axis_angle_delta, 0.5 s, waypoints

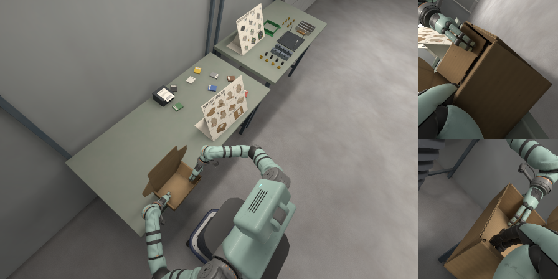R 412 -127 823, 1 2 -100, 6 100 2, 69, tips 13 -2 104, 18 80 105, 4 80 105. L 459 108 794, 17 -4 -98, -9 100 -5, 61, tips 13 -2 105, 18 -76 106, 4 -77 105. Base. Camera 203 233 2045, 22 -44 -87, -78 -61 11

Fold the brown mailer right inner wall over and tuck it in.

right position: 1.0 0.4 -1.8; rotation: -0.47 -0.81 0.37 5.4; gripper: 6.8; thumb: 0.0 0.0 0.0; index: 0.0 0.0 0.0; middle: -0.1 -0.2 0.1
left position: 0.0 0.1 -0.8; rotation: 0.12 -0.03 -0.99 0.9; gripper: 6.1; thumb: 0.3 0.0 0.0; index: 0.0 0.0 -0.1; middle: 0.0 0.1 0.0
base: 0.0 0.0 0.0
